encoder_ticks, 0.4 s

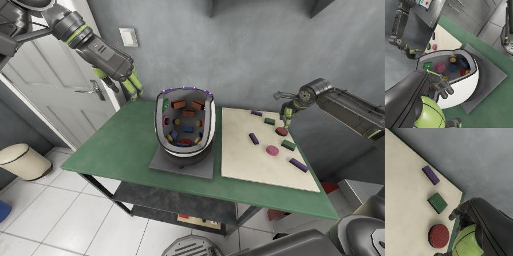R joints 76 81 -72 85 65 -72 34, 468 -583 90, -15 -5 -99, 86 -50 -11, 45, tips 15 6 125, 15 88 125, 6 44 74, -10 40 66, -21 39 59. L joints 104 29 -65 79 111 -96 -67, 496 86 321, 42 2 -91, 45 86 22, 43, tips 15 -18 124, 24 -76 125, 6 -76 125, -10 -40 66, -21 -39 59. Torso joints 432. Base. Camera 104 -23 502, 71 -18 -68, -24 -97 0
2918,2973,1228,3020,2782,1226,2437,45,15,6,125,15,88,125,6,44,74,-10,40,66,-21,39,59,3235,2375,1311,2945,3316,960,1287,43,15,-18,124,24,-76,125,6,-76,125,-10,-40,66,-21,-39,59,432,0,0,2048

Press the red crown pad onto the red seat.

2871,2969,1208,2978,2741,1292,2465,44,15,6,125,15,88,125,6,44,74,-10,40,66,-21,39,59,3235,2375,1311,2945,3317,960,1287,44,15,-19,124,23,-76,126,6,-76,125,-10,-40,65,-21,-39,58,432,0,0,2048
